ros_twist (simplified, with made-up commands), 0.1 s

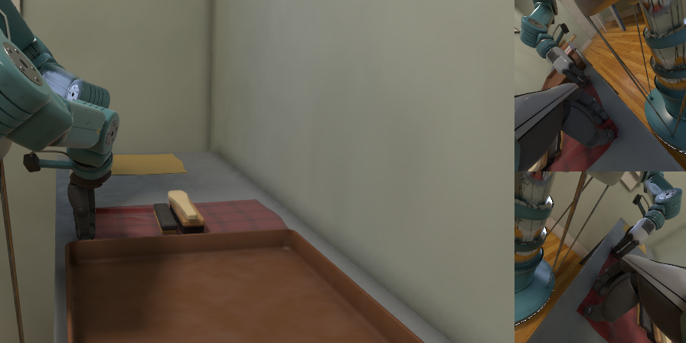R 265 -81 14, 1 0 -100, 1 100 0, 29, tips 14 15 124, 21 59 125, 4 58 125. L 266 95 15, 0 -1 -100, 0 100 -1, 19, tips 15 -23 124, 21 -57 125, 4 -58 125. Base. Camera 261 -1173 353, 26 94 -21, 97 -26 3

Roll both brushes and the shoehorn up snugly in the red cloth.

right_twist: {linear: {x: 0.000, y: 0.000, z: 0.000}, angular: {x: 0.00, y: 0.00, z: 0.00}}
right_gripper: {position: 0.012}
right_thumb: {thumb_x: 0.000, thumb_y: 0.000, thumb_z: 0.000}
right_index: {index_x: 0.000, index_y: 0.000, index_z: 0.000}
right_middle: {middle_x: 0.000, middle_y: -0.012, middle_z: 0.000}
left_twist: {linear: {x: 0.000, y: -0.004, z: 0.000}, angular: {x: 0.00, y: 0.00, z: 0.00}}
left_gripper: {position: 0.010}
left_thumb: {thumb_x: 0.004, thumb_y: -0.010, thumb_z: 0.000}
left_index: {index_x: 0.000, index_y: 0.019, index_z: -0.001}
left_middle: {middle_x: 0.000, middle_y: 0.022, middle_z: 0.000}
cmd_vel: {linear: {x: 0.000, y: 0.000}, angular: {z: 0.00}}
